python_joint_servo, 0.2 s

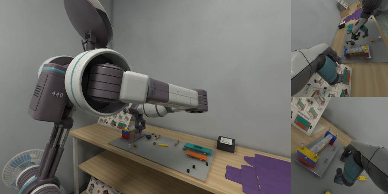R joints 99 20 -105 114 -144 74 -88, 581 141 93, -3 1 -100, 97 25 -2, 18, tips 24 31 133, 25 85 135, 9 54 92. L joints 69 86 -55 107 107 -55 -36, 592 465 246, 1 0 -100, -65 76 0, 40, tips 22 -28 153, 30 -88 155, 6 -88 154. Torso joints 509. Camera -242 -659 550, 73 67 -14, 68 -73 4
right.servo_j([1.721, 0.343, -1.840, 1.983, -2.506, 1.297, -1.527])
right.gripper.move(0.018)
right.move_thumb(0.024, 0.031, 0.133)
right.move_index(0.025, 0.085, 0.135)
right.move_middle(0.009, 0.054, 0.092)
left.servo_j([1.205, 1.507, -0.952, 1.876, 1.870, -0.958, -0.636])
left.gripper.move(0.040)
left.move_thumb(0.022, -0.028, 0.153)
left.move_index(0.030, -0.088, 0.155)
left.move_middle(0.006, -0.088, 0.154)
torso.move(0.509)

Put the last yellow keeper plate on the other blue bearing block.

right.servo_j([1.734, 0.449, -1.867, 1.987, -2.519, 1.158, -1.639])
right.gripper.move(0.017)
right.move_index(0.026, 0.084, 0.134)
left.servo_j([1.205, 1.507, -0.952, 1.876, 1.868, -0.961, -0.634])
